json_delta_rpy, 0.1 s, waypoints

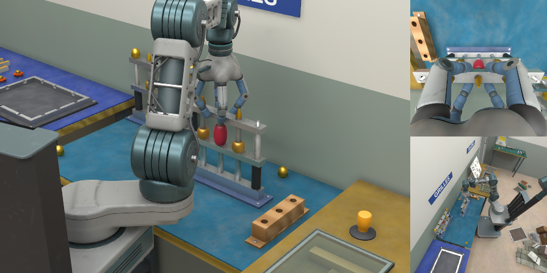R 524 -85 1018, 0 0 -100, 86 51 0, 46, tips 0 -33 157, 33 0 157, 0 32 157, -32 0 157. Base. Camera -829 -721 1709, 80 40 -45, 45 -90 -1

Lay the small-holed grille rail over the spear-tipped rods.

{"arm": {"position": {"x": -0.2, "y": 2.5, "z": 28.7}, "rotation": {"roll": 0.1, "pitch": -0.1, "yaw": 0.7}, "grip": 0.40, "thumb": {"thumb_x": 0.0, "thumb_y": -7.8, "thumb_z": 0.0}, "index": {"index_x": 8.0, "index_y": 0.0, "index_z": 0.0}, "middle": {"middle_x": 0.0, "middle_y": 9.8, "middle_z": 0.0}, "ring": {"ring_x": -9.4, "ring_y": 0.0, "ring_z": -0.1}}, "base": {"forward": 0.1, "left": 0.0, "turn_left": 0.0}}
